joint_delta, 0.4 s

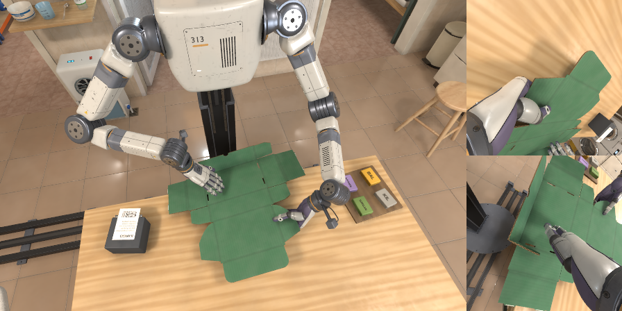R joints 15 47 -58 124 40 -73 -14, 290 -146 874, -8 -33 -94, 22 91 -34, 29, tips 55 104 74, 27 143 97, 4 154 102, -17 145 97, -40 124 85. L joints 20 26 -27 75 74 -74 76, 504 115 877, -22 -95 -21, -30 -14 94, 0, tips 16 -41 123, 21 -54 123, 4 -51 125, -12 -48 121, -27 -51 109. Torso joints 846. Base. Camera 804 -64 1762, -56 8 -82, 19 98 -4

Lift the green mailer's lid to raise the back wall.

R532336447427420435548499t500500500i499500500m500500500r500500500l500501499 L500500500500500499501500t500473486i500512494m501513493r500502499l500500500 B500500500
